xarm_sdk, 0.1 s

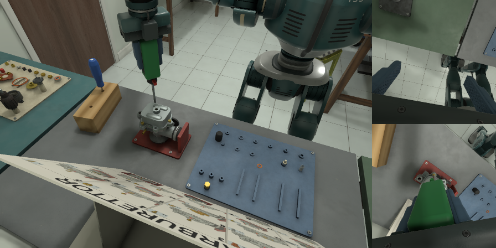R 421 -391 254, 1 0 -100, -73 68 0, 42. L 331 366 308, 0 0 -100, 0 -100 0, 110. Base. Camera 861 -113 563, -63 -25 -73, -37 93 0
right.set_servo_cartesian([420.6, -391.3, 254.3, -179.8, 0.4, -132.8])
right.set_gripper_position(323)
left.set_servo_cartesian([331.3, 365.9, 307.6, 180.0, 0.0, 0.1])
left.set_gripper_position(850)
base.move(0.0, 0.0, 0.0)

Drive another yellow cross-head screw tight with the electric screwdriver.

right.set_servo_cartesian([420.7, -390.2, 274.3, -179.5, 0.0, -132.3])
right.set_gripper_position(247)
left.set_servo_cartesian([331.1, 366.1, 307.4, 180.0, 0.0, 0.1])
